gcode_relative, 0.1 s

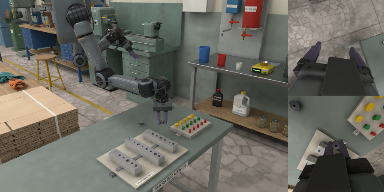R 396 -545 905, 1 0 -100, 97 -24 1, 24. L 430 202 1084, 57 0 -83, 0 -100 0, 94. Base. Camera 11 -1596 1526, 24 89 -39, 96 -27 -2

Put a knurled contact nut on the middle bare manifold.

T1 G91 G1 X-10.4 Y-1.9 Z0.1 A0.0 B0.1 C9.4 S0.0
